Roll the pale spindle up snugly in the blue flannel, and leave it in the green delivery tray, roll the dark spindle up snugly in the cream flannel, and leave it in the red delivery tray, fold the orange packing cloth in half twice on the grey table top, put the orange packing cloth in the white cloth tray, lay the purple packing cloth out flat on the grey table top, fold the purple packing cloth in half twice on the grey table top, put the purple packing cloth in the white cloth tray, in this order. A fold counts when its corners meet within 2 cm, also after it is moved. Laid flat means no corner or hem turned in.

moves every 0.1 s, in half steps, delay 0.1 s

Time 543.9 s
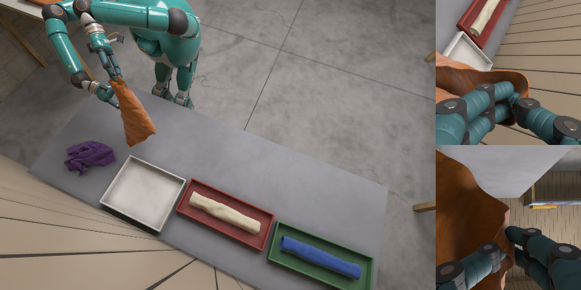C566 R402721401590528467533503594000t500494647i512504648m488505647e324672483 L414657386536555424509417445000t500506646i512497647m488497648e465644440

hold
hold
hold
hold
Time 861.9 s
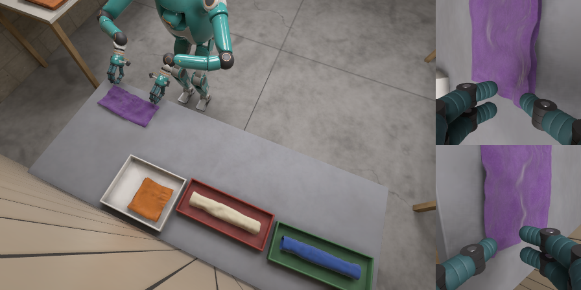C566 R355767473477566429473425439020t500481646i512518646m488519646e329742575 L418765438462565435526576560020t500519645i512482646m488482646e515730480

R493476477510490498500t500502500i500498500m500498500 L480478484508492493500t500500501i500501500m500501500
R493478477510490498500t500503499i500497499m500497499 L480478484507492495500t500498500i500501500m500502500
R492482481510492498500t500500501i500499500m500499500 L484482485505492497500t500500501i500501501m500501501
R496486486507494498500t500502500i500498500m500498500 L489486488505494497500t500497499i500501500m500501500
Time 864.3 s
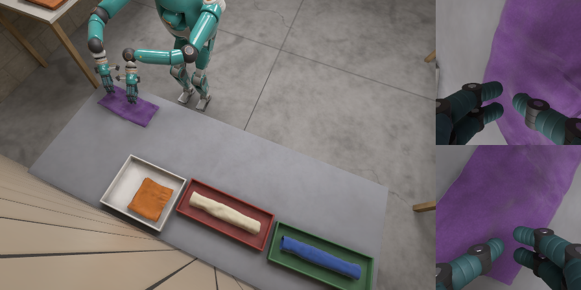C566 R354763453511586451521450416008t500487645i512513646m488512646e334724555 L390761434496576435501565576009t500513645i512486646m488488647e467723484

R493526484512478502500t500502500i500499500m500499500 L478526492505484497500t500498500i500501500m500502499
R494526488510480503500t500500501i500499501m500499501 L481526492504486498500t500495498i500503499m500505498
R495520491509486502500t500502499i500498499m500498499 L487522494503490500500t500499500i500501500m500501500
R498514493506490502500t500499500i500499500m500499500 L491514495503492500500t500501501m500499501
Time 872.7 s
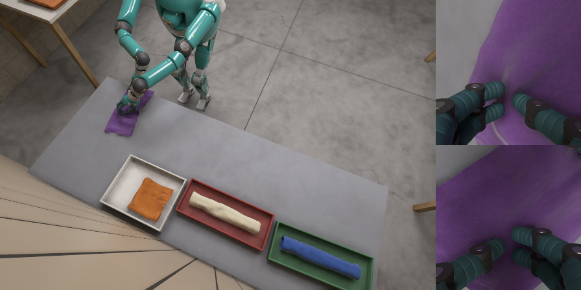C566 R388774456466591478423460451005t500488645i512511646m488511646e371728532 L375771421441579485577561520007t500513645i512489647m488489647e458717487

R513504497502510501500 L499508504500504500500
hold
hold
Rt500493502
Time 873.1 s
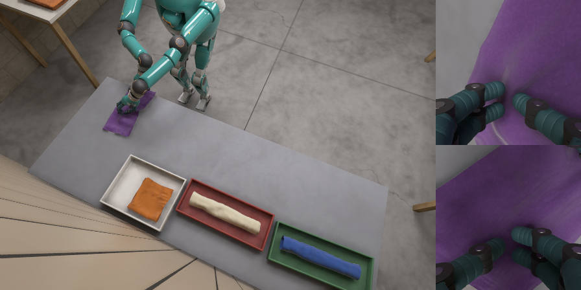C566 R391774456464591481420459456005t500489645i512511646m488511646e375727530 L375771422440579488577561516007t500513646i512489647m488489647e453714489

Lt500504502
hold
Rt500493503
L500506500e509508495
R500504503 L500502500e518510491
R502504504 L503500500e518510491
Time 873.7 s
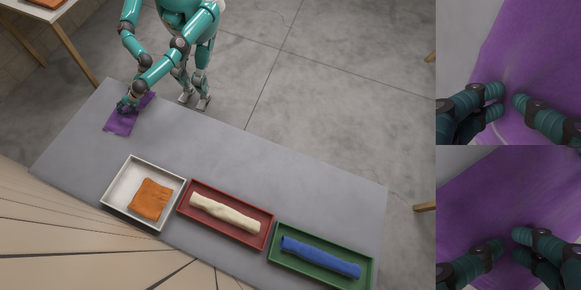C566 R391773456464591481420459456005t500488645i512511646m488511646e375727530 L375771422440579487578561516006t500512646i512489647m488489647e454714489

R503504505 L503496500e513506493
R503506505 L501492498t500503501e512504494
R502506507 L501490498t500501500e511502493
R501506506 L501490498t500498499
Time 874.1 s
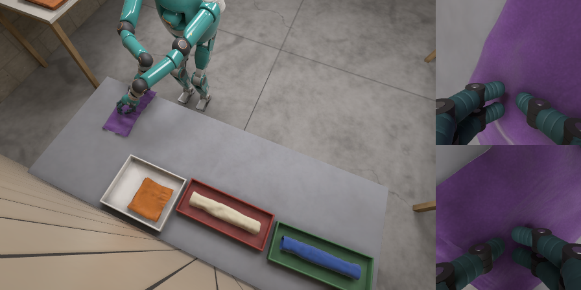C566 R391773456464591481420459456006t500488646i512511646m488511646e375727531 L375770422440579487578561516010t500516647i512489647m488489647e457715487

R501506506t500493502 L500488500t500497499
R502506507 L500490500t500497499
L501490498
R501506506e493498502 L501490498
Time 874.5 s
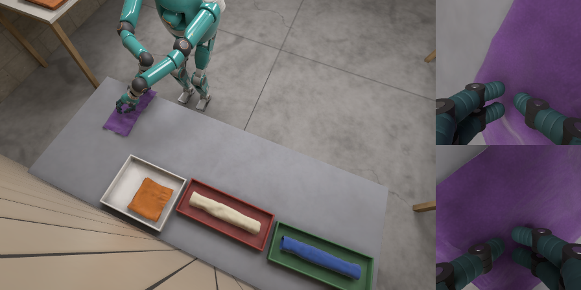C566 R392773457464591481420459456006t500488646i512511646m488511646e374728531 L375768422440579488578561516007t500514646i512489647m488489647e459715486

R501506506t500494502 L501490498
R501504506 L500492500
L500494500
R500506503 L500496500
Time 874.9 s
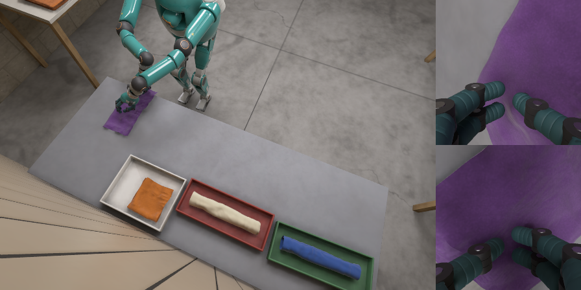C566 R392773458464591481420459456006t500487646i512511646m488511646e373728531 L376765422440579487577561516007t500513646i512489647m488489647e460715485

hold
Rt500495501
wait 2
R499502504498496499500m500501500 L510496500502496501500
R497496507496492499500i500501500 L520490501502492501500i500499500m500499500
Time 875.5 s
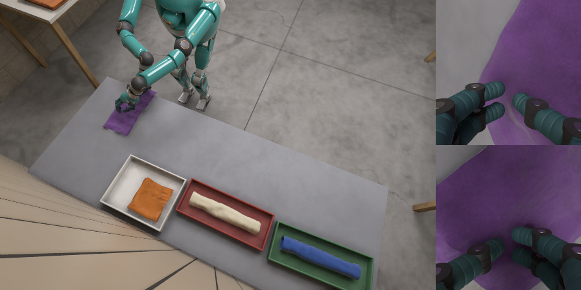C566 R392773458464591481420459456006t500487645i512511646m488511646e373728531 L376765422440579487577561517007t500513646i512489647m488489647e460714485

R494492508492486501500t500495502 L536486500502488501500
R490486510490480502500t500496501i500502500m500502500 L545480505502486504500t500501500i500498500m500498500
R487482513487476503500t500501500 L555478508503482505500i500499500
R489480514486472504500t500502499i500502500m500502500 L557476512505480507500t500502500i500498500m500498500
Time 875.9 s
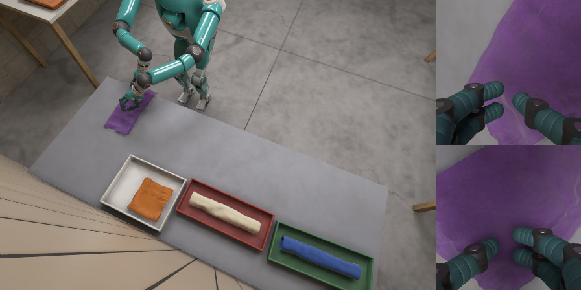C566 R391772460466590473425457451012t500482647i512512646m488512646e367730534 L382762422440578483575562523008t500513646i512488647m488488647e475719480

R489482517485472503500 L555478518504478508500i500499500
R491484518485472503500i500502500m500502500 L552482521504478508500t500502500i500498500m500498500
R489486520486472504500 L545486526505478507500
R491488518486472504500t500498499i500502500m500503500 L539488531505478507500t500502500i500498500m500497500
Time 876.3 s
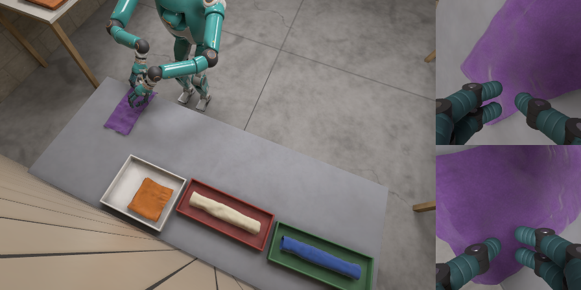C566 R389767463472585455439448440012t500484646i512514646m488514646e355732541 L396756426439575474565566538012t500515646i512486647m488486647e494723477

R491494518485474503500t500498500m500502500 L532494536502480507500m500498500
R491496518483476502500t500497500i500503500m500503500e453504539 L527498540501482508500t500503500i500497500m500497500
R491496521482478503500 L522502549498484512500
R491496524482482503500t500496500i500504500m500504500 L523506557497486513500t500503500i500497500m500497500
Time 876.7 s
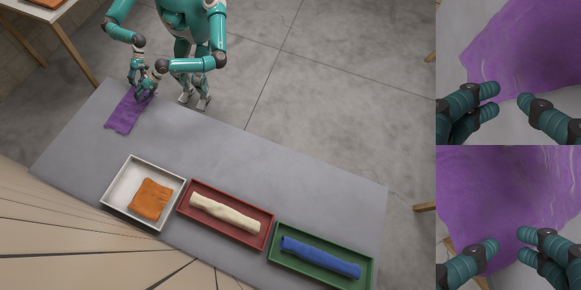C566 R387765467480578440452439437017t500482645i512517646m488517646e345734549 L402755434439572466555569547017t500518646i512483647m488483647e506726478

R493500525482484503500t500497500 L521510566494486513500t500503500i500497500m500497500
R493500525481484505500t500496500i500504500m500504500 L522510569493486515500i500497500m500497500e542532521
R491500527481482505500 L522512572493488515500t500503500i500497500m500497500e540538524
R494498526479482504500t500497500i500504500m500504500 L520514570494488513500i500497500m500497500e533546529
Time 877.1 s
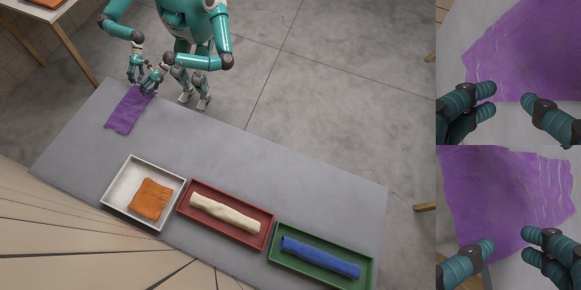C566 R385764472486568428463429441025t500478646i512521646m488521646e337736558 L407757448436563457542576549023t500521646i512480647m488480647e516733482

R497500526479484504500 L518516566496488515500t500504500i500497500m500497500
R498500524481484505500t500496500i500504500m500504500 L518514561493486515500i500497500m500497500
R500502523481484505500t500497500 L517518552494486513500t500504500i500497500m500497500
R502502522481484505500t500496500i500504500m500504500 L515518545493488515500i500497500m500497500
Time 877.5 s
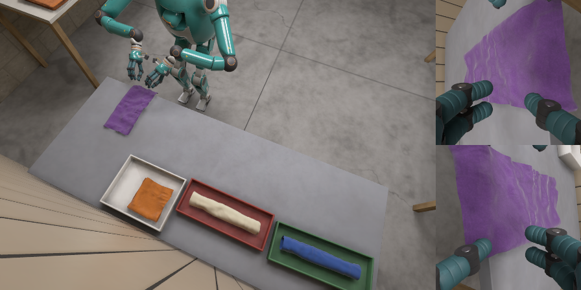C566 R385764478494556417473419448033t500475646i512524646m488525646e330738569 L411760462434554448529582549031t500525646i512477647m488477647e522744489

R505508522479490506500t500497500 L512522536486492514500t500504500i500495500m500495500
R508512519477496510500t500496500i500504500m500504500 L513524528480498512500i500497500m500497500
R509522518474500510500t500496500i500504500m500504500e514544534 L512528523476500511500t500505500i500495500m500495500
R509530518473502511500t500496500i500504500m500504500e518548538 L511532524474500513500t500503500i500497500m500497500
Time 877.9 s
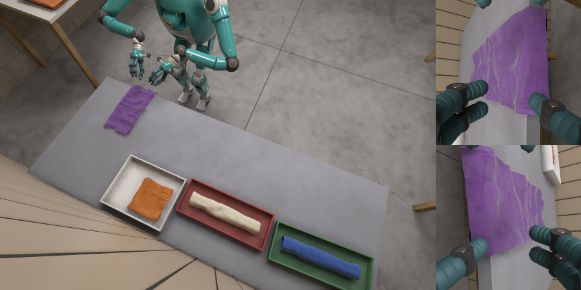C566 R387766482497541409481410460041t500470646i512529647m488529647e329743578 L414764469432541440519590540039t500529646i512473647m488473647e526754499

R509540518474502513500t500495500i500505500m500505500 L509538520474498513500t500506500i500494500m500494500e525544561
R507544516476502511500 L509540518474498513500t500502500i500497500m500497500
R506546515477500510500t500496500i500504500m500504500 L507540513478500511500t500505500i500495500m500495500
R504538514480500509500t500496500i500504500m500504500 L504532508480500509500t500503500i500497500m500497500
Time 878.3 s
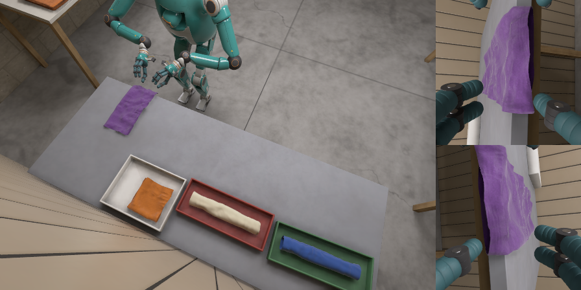C566 R388774486493524403488403477051t500466646i512533647m488533647e333754587 L416772473429524433510597523048t500533646i512468647m488468647e531764512

R504530511484500507500 L502526504484500507500t500504500i500496500m500496500
R504522508488500506500 L500520503489500504500
L500510500495500503500
R500504500
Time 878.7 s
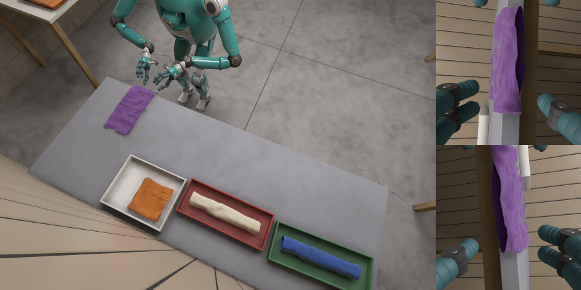C566 R390780488493513401493401487057t500462646i512536646m488536646e338761593 L416777474428514432506599513056t500537646i512464647m488464647e533770522

hold
R500500500
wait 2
R498500496 L500500497
R496500492t500499500i500501500m500501500 L498500493i500499500m500499500
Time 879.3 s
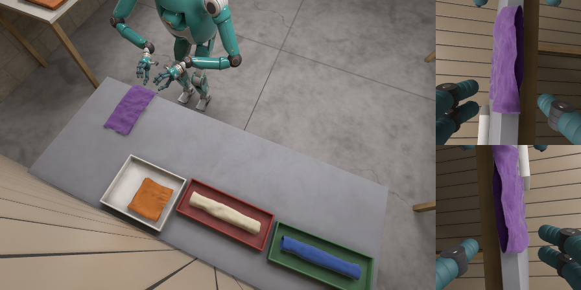C566 R390780488493513401493401488057t500462646i512536646m488537646e338761594 L416777474428513432506599513057t500537646i512464647m488464647e533770523

R493500487 L496500486
R492500481t500498500i500502500m500502500 L494502482
R492500478t500499500e498492480 L494502479
R490502477502502501500t500499500 L495502478t500502500i500499500m500499500
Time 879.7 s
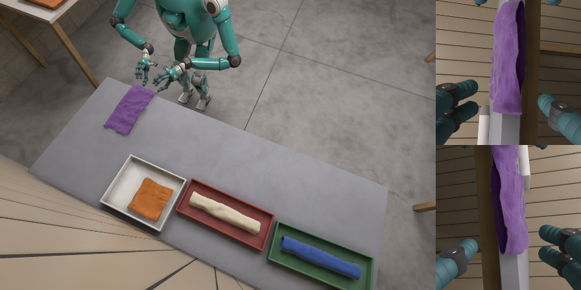C566 R388780485493513401493401488059t500461646i512537646m488537646e338761592 L416777472428513432506599513057t500537646i512463647m488463647e532770521

R489502478 L495502478
R491500480 L494502482
R494502485 L494502485
R496502489 L496500489
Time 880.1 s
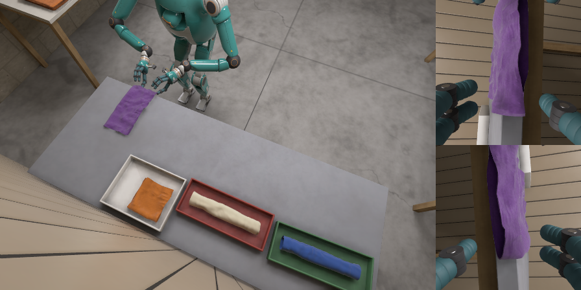C566 R386780481492513401494401487060t500461646i512538646m488538646e338759589 L414778467428513432506599513059t500539646i512463647m488463647e530769519

hold
hold
hold
R498500499 L498500499
R497500495 L497502495
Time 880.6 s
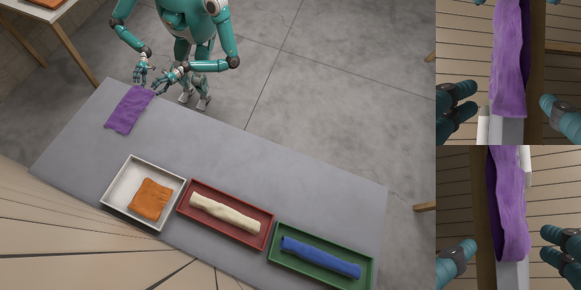C566 R386780479492513401494401487060t500461646i512538646m488538646e338759588 L414778466428513432506599513059t500539646i512462647m488463647e529769518

R495498491 L495502491
R496498489 L496500489
R496500489 L495500491e499492486
R496502489 L496500492e499492486
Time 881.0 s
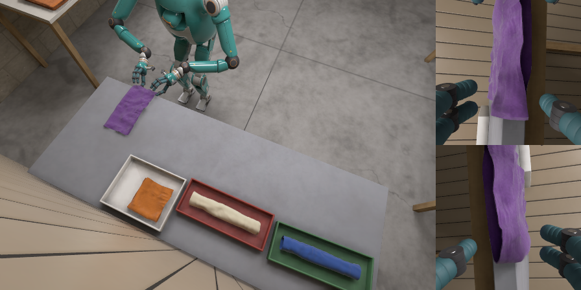C566 R385780478492513401494401487060t500461646i512538646m488538646e338759587 L413778464428513432506599513059t500539646i512462647m488463647e528769518

R493500489 L496500489498500499500e496496492
R495500491 L496500489
R495500491499498502500 L495500491
R496500489 L495500491
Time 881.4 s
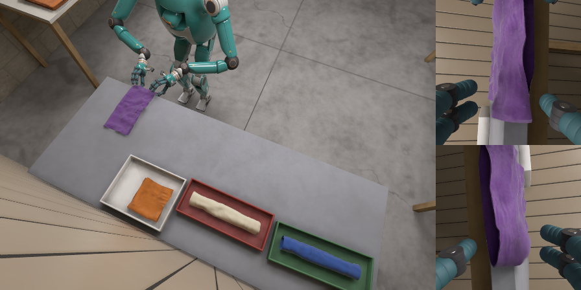C566 R384780475492513401494401487060t500461646i512538646m488538646e338758586 L412778462428513432506599512059t500539646i512462647m488463647e528768516

R494500488500500500500 L495500491
R496500489 L495502491
R495500491 L495502491
R495498491 L496500492500502500500
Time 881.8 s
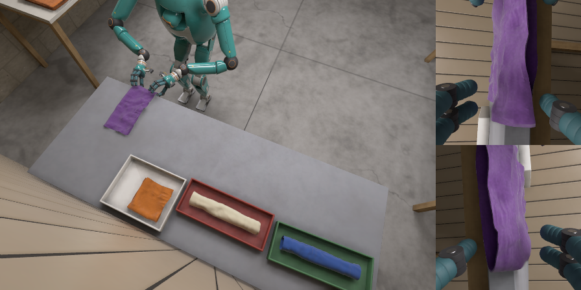C566 R383780473493513401494401487060t500461646i512538646m488538646e338758585 L411778460428513432506599512059t500539646i512462647m488463647e526768515

R496498489e498494490 L496500492
R498500490e498494490 L496500492
R497502495 L498500493
R497498497 L498498496t500499500i500501500m500501500
